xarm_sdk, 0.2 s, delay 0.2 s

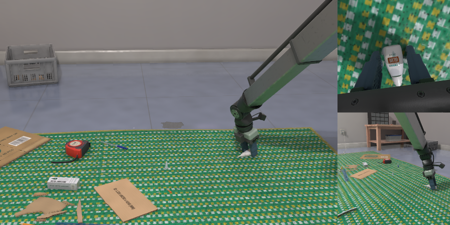R 896 109 22, 16 -30 -94, -89 -46 0, 42. Camera -558 672 806, 92 -14 -38, -14 -99 2
arm.set_servo_cartesian([895.8, 109.0, 21.9, -179.8, -20.0, -63.0])
arm.set_gripper_position(377)

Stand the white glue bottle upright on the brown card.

arm.set_servo_cartesian([883.3, 132.4, 28.7, -180.0, -32.1, -63.1])
